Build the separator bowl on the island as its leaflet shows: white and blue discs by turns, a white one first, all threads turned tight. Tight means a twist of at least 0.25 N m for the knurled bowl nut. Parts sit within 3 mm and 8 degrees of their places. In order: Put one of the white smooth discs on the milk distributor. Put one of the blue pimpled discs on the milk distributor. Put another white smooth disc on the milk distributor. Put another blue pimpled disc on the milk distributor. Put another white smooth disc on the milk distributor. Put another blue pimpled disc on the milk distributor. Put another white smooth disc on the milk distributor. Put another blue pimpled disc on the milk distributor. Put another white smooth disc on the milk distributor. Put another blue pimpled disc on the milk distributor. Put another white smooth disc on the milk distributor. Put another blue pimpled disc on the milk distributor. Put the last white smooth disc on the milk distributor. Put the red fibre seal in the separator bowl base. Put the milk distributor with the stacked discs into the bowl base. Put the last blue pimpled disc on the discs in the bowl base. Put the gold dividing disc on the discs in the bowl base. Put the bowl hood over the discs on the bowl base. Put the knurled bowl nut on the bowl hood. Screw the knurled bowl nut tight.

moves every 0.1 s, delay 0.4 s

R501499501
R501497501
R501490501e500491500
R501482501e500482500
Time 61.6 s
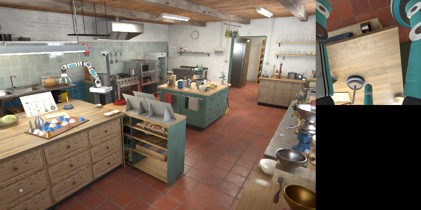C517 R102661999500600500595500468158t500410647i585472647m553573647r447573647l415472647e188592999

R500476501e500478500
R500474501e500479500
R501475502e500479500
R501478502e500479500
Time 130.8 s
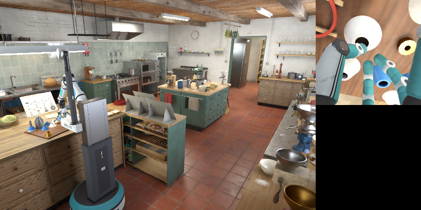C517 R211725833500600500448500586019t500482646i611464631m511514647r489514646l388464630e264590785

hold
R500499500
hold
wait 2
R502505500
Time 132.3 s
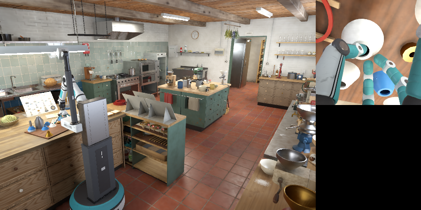C517 R211731833500600500448500586019t500482646i611464631m511514647r489514646l388464630e262592787

Rt500504500m497496500r503497500
Rt500504500m497496500r503496500
Rm499498500r501498500l498499498
Rt500503498i499500500m498497498r502497498l499499499
Rt500506496i497501503m496495496r503495496l501500501
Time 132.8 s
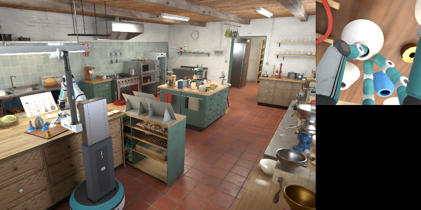C517 R211731833500600500448500586015t500485646i612464630m509513647r491513646l389464631e262592787

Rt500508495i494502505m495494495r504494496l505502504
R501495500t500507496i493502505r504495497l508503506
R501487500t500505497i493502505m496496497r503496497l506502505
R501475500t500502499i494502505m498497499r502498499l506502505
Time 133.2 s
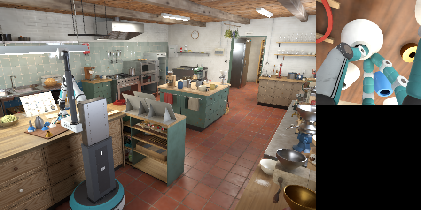C517 R211731833500600500448500586009t500488646i612464630m508510647r493510647l389464631e262592787

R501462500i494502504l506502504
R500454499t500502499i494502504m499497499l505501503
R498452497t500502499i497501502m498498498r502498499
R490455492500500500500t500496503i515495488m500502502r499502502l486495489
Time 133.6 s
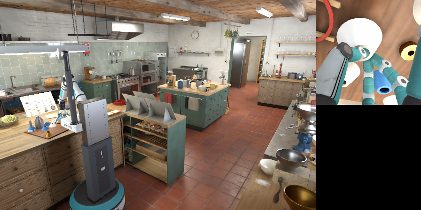C517 R211728833500600500448500586005t500490645i604466637m506509645r494509645l396466636e263591786

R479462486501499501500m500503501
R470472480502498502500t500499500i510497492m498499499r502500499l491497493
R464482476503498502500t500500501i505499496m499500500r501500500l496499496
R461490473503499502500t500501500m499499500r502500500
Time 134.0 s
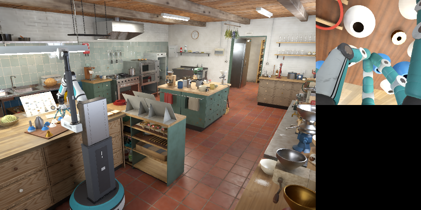C517 R210710832499600500448499586001t500492643i597468641m506506645r494507645l401468640e270583780

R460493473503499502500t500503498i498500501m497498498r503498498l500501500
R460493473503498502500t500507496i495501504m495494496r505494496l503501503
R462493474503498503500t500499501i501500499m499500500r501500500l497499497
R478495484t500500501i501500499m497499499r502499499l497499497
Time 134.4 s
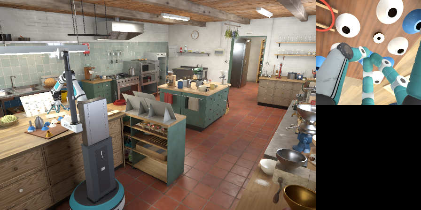C517 R197697824497600504447496584005t500490645i612464630m507507646r493508646l389464631e270579773

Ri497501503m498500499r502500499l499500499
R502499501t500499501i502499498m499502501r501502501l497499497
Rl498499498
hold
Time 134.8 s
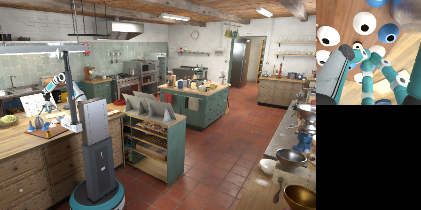C517 R179694812494599508445490583001t500493644i610464632m507506646r493506645l392465633e263582768

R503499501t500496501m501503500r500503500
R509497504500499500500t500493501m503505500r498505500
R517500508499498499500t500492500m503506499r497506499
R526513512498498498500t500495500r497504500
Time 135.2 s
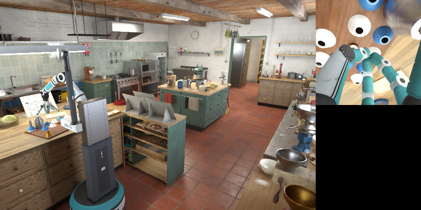C517 R177694811494599509445489583004t500491646i611464630m507508647r493508647l388464630e262582767

R532525516498497498500
R535529518498496498500
R535529517498496498500
R535529517498497498500
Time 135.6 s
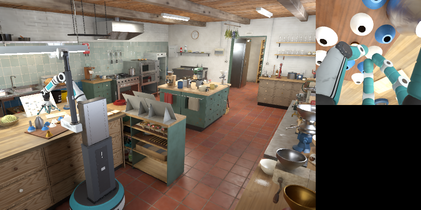C517 R180694813494600508444490582014t500484647i613463629m509512647r492512646l388463629e264581768

R535529517498497498500
R535529517498496498500
R532527516498497499500
R522525511498498499500
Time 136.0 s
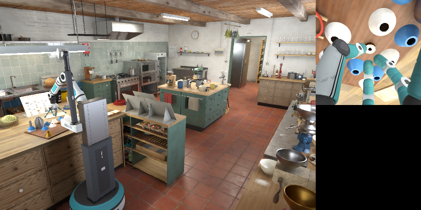C517 R195706820497600504439495579019t500482647i613463629m510514646r490514647l388463629e265582773

R512520505
R505511502
R502502500
hold
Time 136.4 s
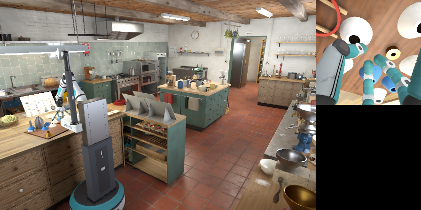C517 R209719827499600501435499576019t500482647i613463629m510514646r490514647l388463629e266585780

hold
R501505500
R501510500
R501512500
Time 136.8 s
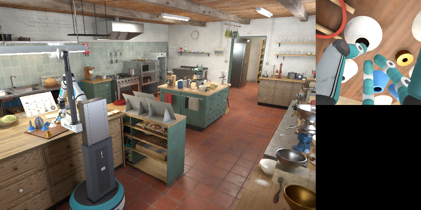C517 R212725829500600500435500576019t500482647i613463629m510514646r490514647l388463629e265588783

R501510500
hold
hold
R501499500
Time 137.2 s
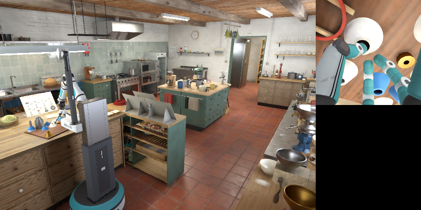C517 R212728829500600500435500576019t500482647i613463629m510514646r490514647l388463629e264589784

hold
Rt500502500m500499501r501499500
Rt500505500m498497500r503496500
Rt500505500m497496500
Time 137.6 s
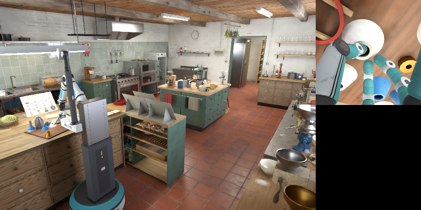C517 R212731829500600500435500576019t500482647i613463629m510514646r490514647l388463629e263590785

Rt500505500m497496500r503496500
Rt500504500m497496500r502497500
Rt500504498i499500501m498498498r502497498l501500501
Rt500506496i495502504m497496497r504495496l506502505
Ri494502505m498497497
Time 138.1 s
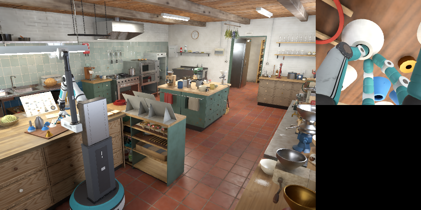C517 R212731829500600500435500576012t500487647i613463629m508512647r492511647l388463629e263591785

R501498500t500506497i494502505m497496498r504495497l506502505
R502489500i494502505l506502505
R502478500t500506497i494502505m496496498r504495497l506502505
R502464499i494502504m497496497r504495497l506502504
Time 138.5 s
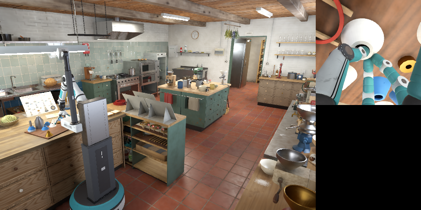C517 R212731829500600500435500576007t500489646i610464631m507510646r493510646l391464632e263591785

R500453499i494502504l506502504
R496448497t500506497i494502504m496496497r504494497l506502504
R490450493t500507496i493502504r504494496l507502504
R478460487501501501500i493502504m496495497
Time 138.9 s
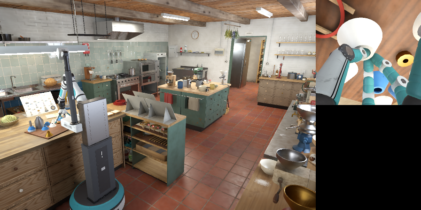C517 R212724829500600500435500576006t500490646i603466637m507509646r494509646l398467638e265588783

R466471481503501502500i493502504r505493496
R459482475503501502500i495502503l503501502
R457489473503501503500
R456493474503501503500
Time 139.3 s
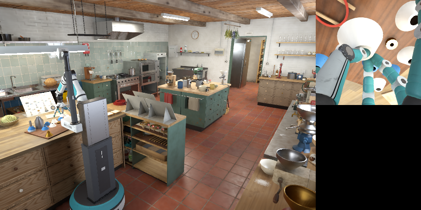C517 R209702826499600501435499576005t500491646i595469642m506509646r494509646l405469643e273579775

R456493474503501503500
R457493473503501503500m496496497r504494495l499500499
R457492473503501504500
R456492473503501504500
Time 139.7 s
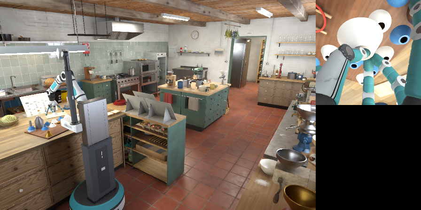C517 R190695815496600506436493577004t500490646i590471645m506509646r494508647l409470645e269579769

R456493474503501503500r505494496l502501500
R456493474503501503500
R457493474503501503500
R457494473503501504500
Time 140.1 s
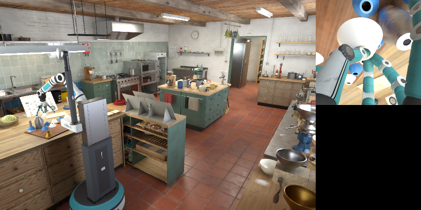C517 R169692804492599511438487577005t500491646i589471645m506509646r494509646l408470644e260583765

R459499475503501504500
R471517482
R484535490501500501500
R494535497
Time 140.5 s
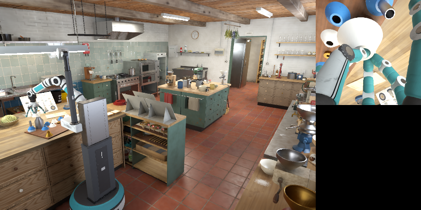C517 R149690792489598516440481578005t500491646i589471645m506509646r494509646l411471645e250590760

R500525499
R503512500
hold
hold
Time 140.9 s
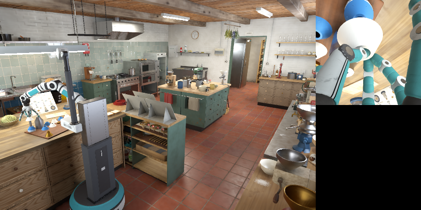C517 R137700785487597518441478578005t500491646i589471645m506509646r494509646l411471644e240601757

R501499500500500501500
hold
hold
hold
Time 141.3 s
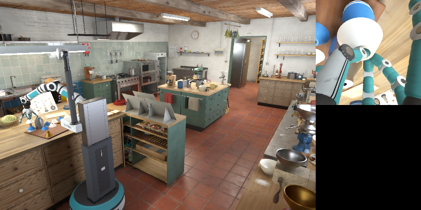C517 R137705785486597518441477578005t500491646i589471645m506509646r494509646l411471644e238603757

hold
R503498500
Rt500506497m497496497r505493495l500500501
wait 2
Rt500503498m498498499r503497498l501500500
